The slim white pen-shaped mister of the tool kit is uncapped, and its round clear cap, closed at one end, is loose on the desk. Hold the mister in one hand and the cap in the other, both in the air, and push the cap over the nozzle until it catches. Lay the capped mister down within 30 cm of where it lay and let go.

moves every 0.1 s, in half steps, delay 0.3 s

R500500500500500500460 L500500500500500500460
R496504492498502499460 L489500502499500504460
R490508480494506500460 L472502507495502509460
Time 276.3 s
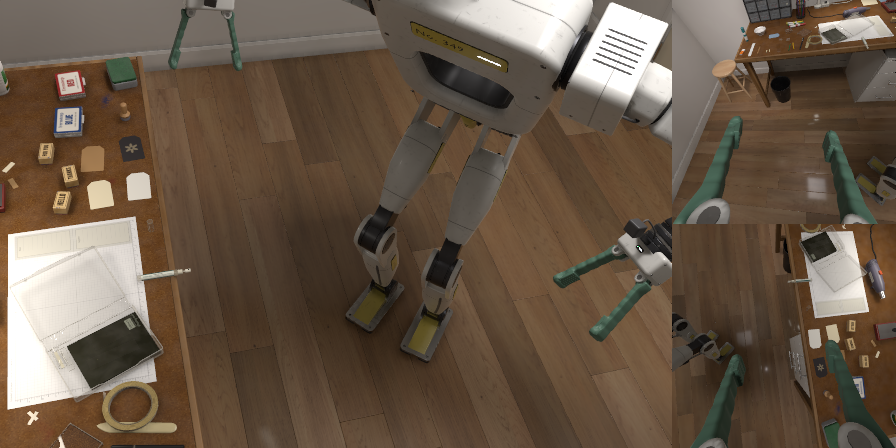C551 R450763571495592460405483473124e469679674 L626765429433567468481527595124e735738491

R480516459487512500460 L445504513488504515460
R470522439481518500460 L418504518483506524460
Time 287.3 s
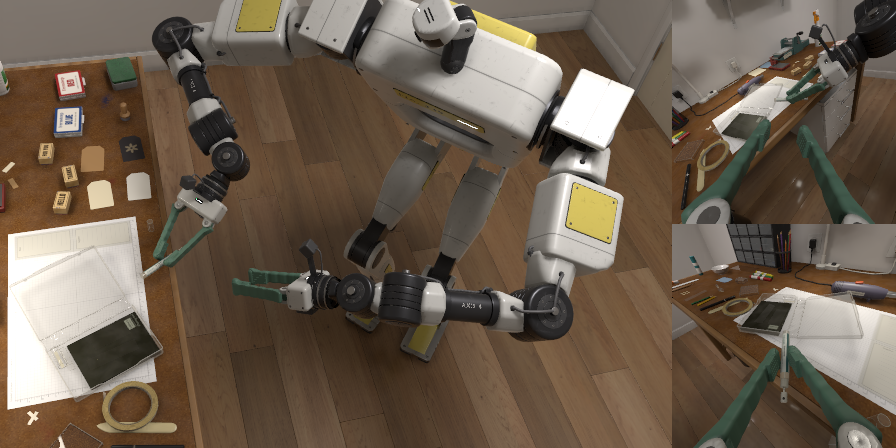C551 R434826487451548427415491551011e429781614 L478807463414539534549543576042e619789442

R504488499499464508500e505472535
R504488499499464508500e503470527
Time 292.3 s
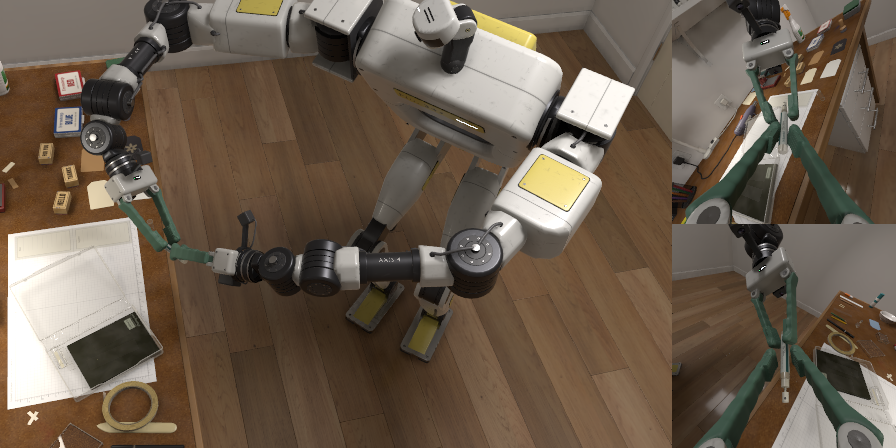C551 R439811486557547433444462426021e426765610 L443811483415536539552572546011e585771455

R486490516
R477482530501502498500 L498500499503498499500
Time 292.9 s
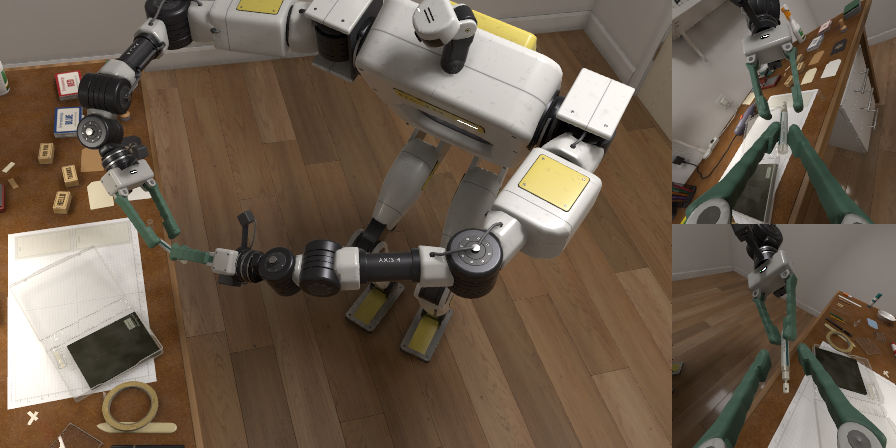C551 R436809490556547432443463427042e426763612 L443811482415536539552571547011e585771455

R483522543510528489500 L483510488525472496500
R486522542509528486500 L483510488525472496500
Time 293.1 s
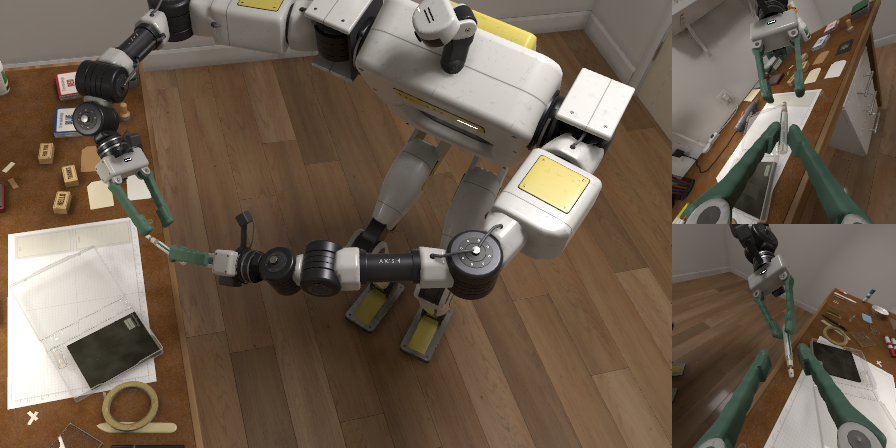C551 R432807496554547430439465429042e427762618 L442811482414535536550569552011e585772455

R486524542508530488500 L484510486525472494500
R486524542510530489500 L486510487523472493500
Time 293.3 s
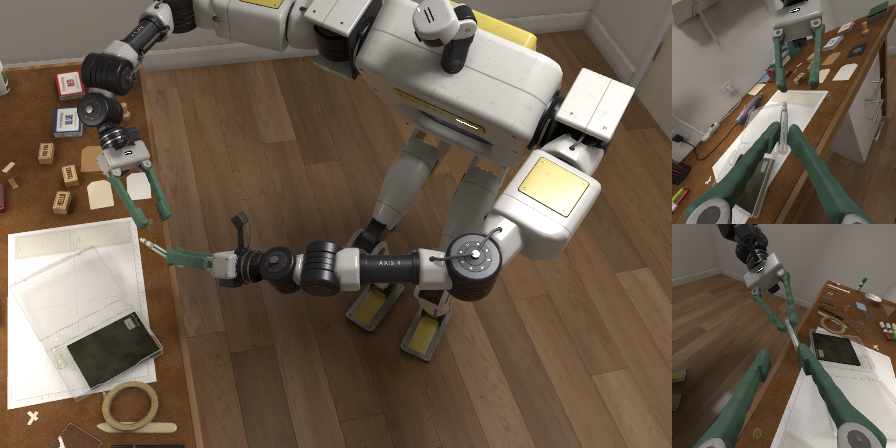C551 R430808501549548427431470434042e428761626 L440813480411534531546563563011e585776456

R487522542510530489500 L486510487523474495500
R487524544510530489500 L485508488525474496500
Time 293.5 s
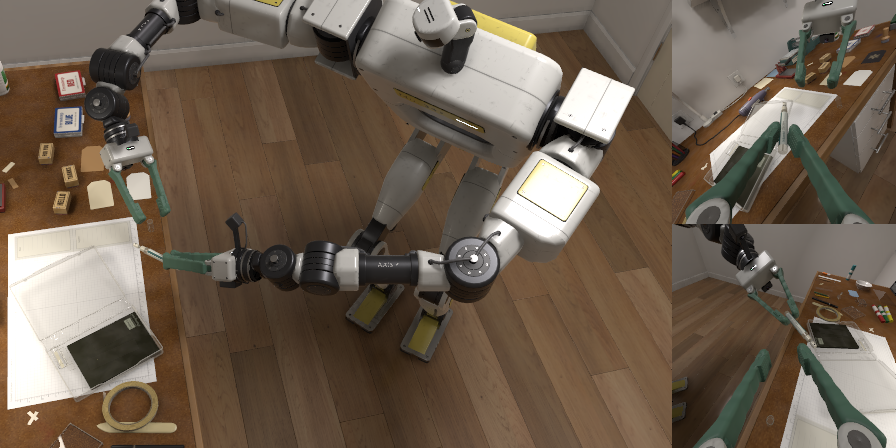C551 R428810504544549425425475439042e430760633 L439813479409533526541557571011e585779457

R485526543511530487500 L486510487525472494500
R482532545508528488500 L488510487519476494500
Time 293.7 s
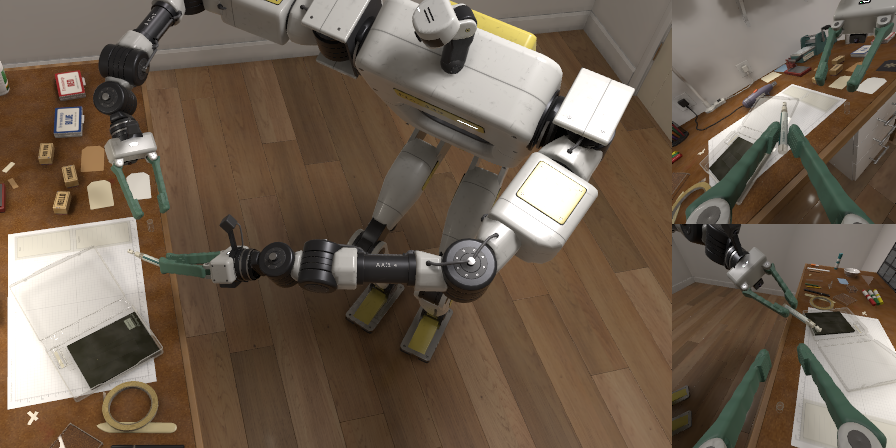C551 R426814510536550421415482450042e433757639 L437815477407533518533547582011e585782459

R482540547508528488500 L490508492514484496500
R484542541508524490500 L495504496509490499500
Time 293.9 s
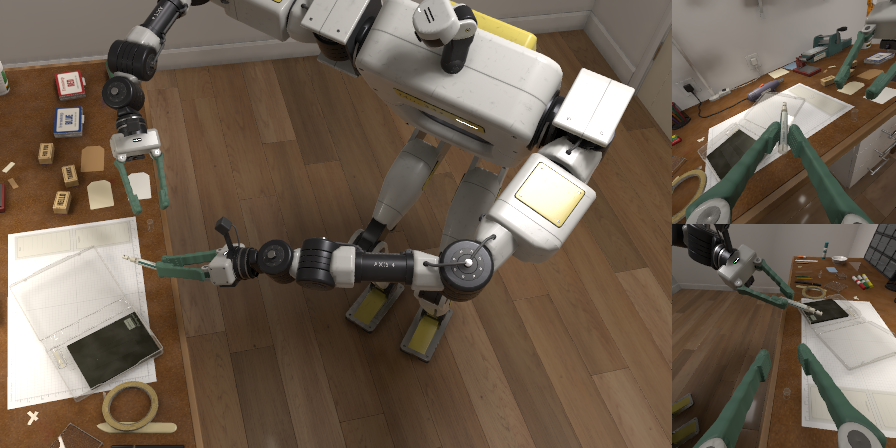C551 R425816515529552420409487459042e436754645 L435816476407533512525538589011e584784461

R488534530506516494500
R492522518505510498500
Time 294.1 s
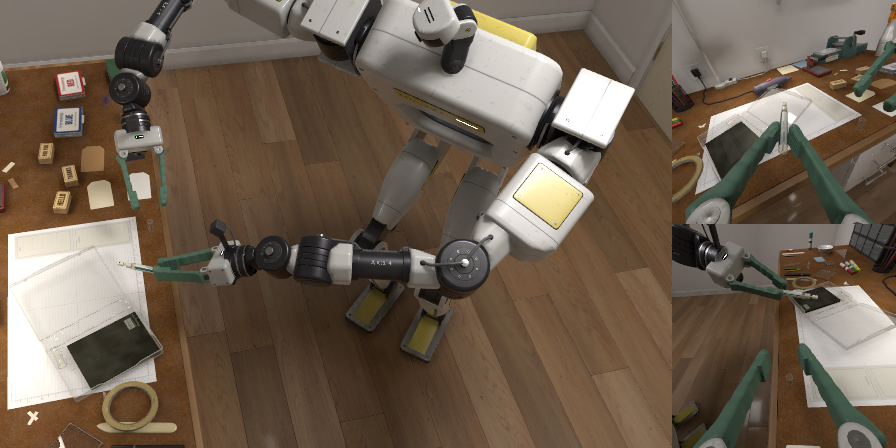C551 R423820520522554419405493469042e438752649 L434817474406535506517530594011e582786463

R495508507 L500500500
R499502502500500500500
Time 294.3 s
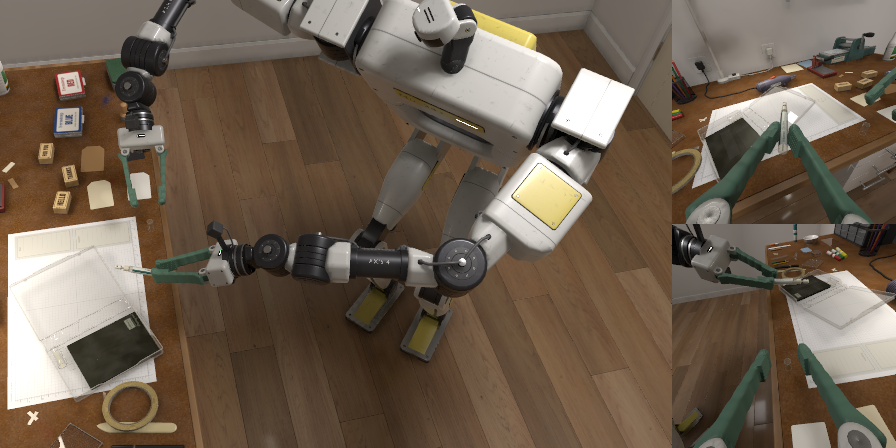C551 R421824524517556419402498479042e440750651 L433817474406535504514526596011e582787464

hold
hold
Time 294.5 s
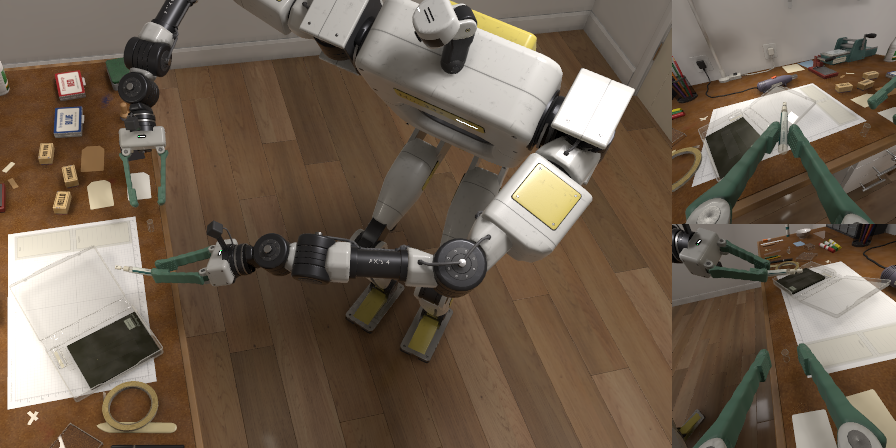C551 R420827526514557419401500483042e440749652 L433817474406535503513526596011e582787464

R501508492500500500492
R503516486
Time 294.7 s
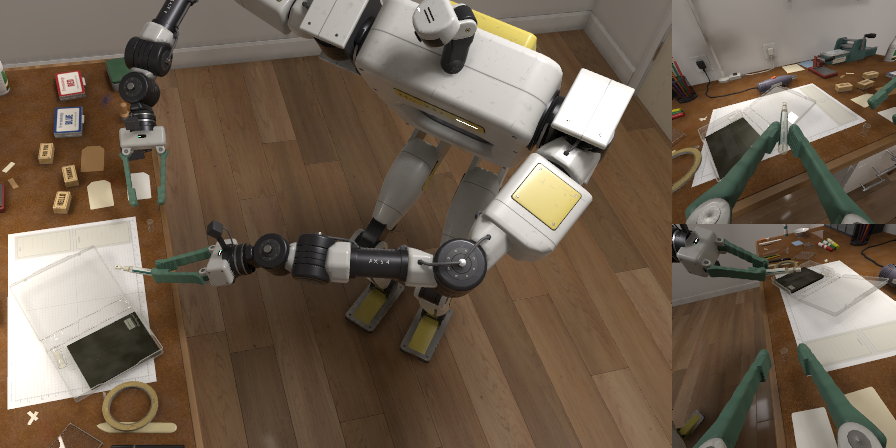C551 R420827527514557419401500483042e440749652 L433817474406535503513526596011e582787464

R503526478
R506532470
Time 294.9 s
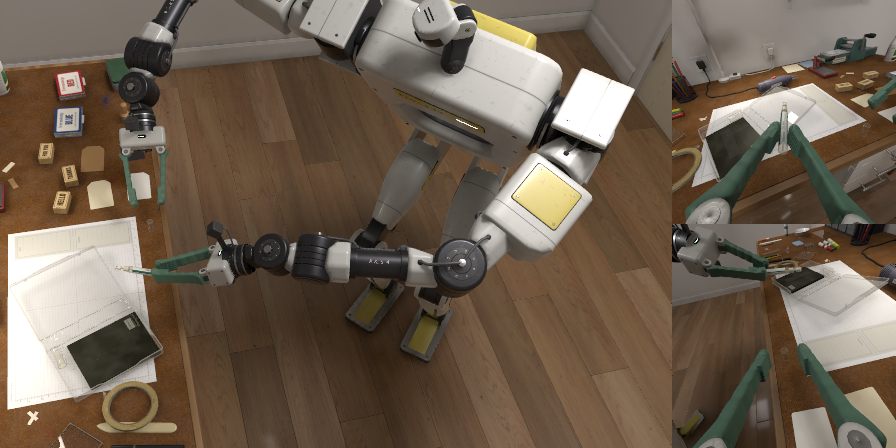C551 R420827527514557419401500483042e440749652 L433817474406535503513526596011e582787464

R505532472
R503528480
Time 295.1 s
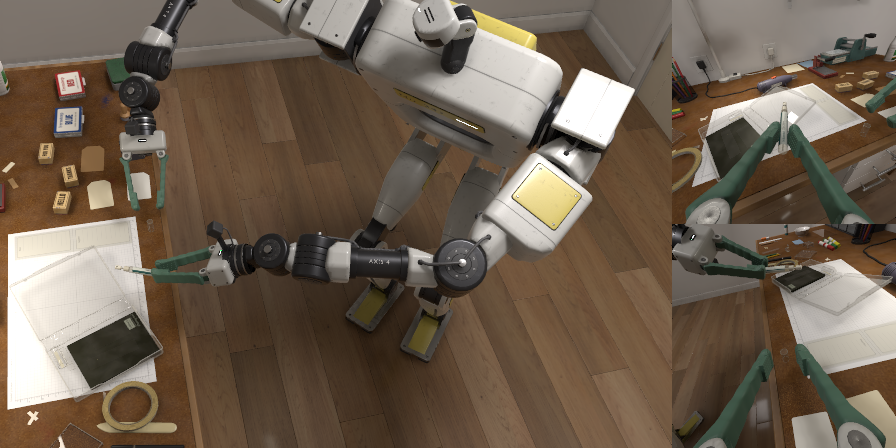C551 R420830525514557419401500483034e439750651 L433817474406535503513526596011e582787464

R501520490
R502512494
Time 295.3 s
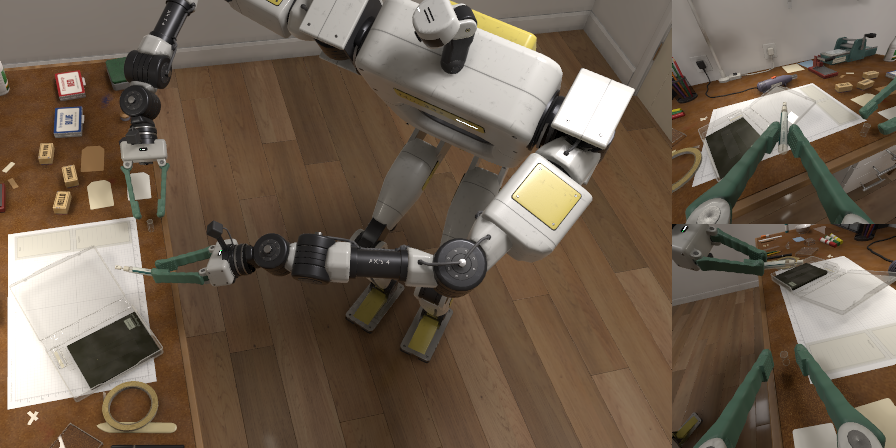C551 R421834521514557419402500483034e437753648 L433817474406535503513526596011e582787464

hold
hold
